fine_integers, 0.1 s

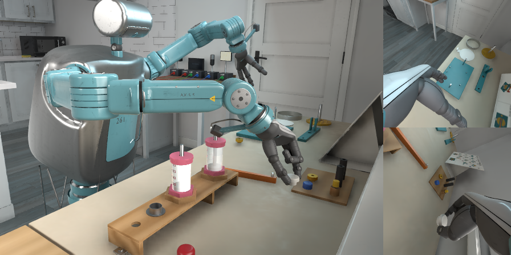R 749 -277 118, 43 -24 -87, 50 87 0, 14, tips 15 26 124, 15 67 125, 6 44 67. L 589 288 261, 70 -2 -71, 50 -70 51, 96, tips 15 12 123, 21 -106 124, 4 -106 125. Base. Camera 741 -943 400, -31 91 -27, 95 32 2
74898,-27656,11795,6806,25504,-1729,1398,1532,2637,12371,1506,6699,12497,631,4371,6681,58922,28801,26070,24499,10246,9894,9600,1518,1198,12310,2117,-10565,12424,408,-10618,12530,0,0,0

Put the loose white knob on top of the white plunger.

70423,-28162,14697,6791,25569,-1712,0,1631,4363,11836,1748,5013,11929,630,4372,6414,58924,28797,26072,24503,10249,9900,9600,1518,1197,12310,2117,-10565,12424,408,-10618,12530,-14,-10,-1
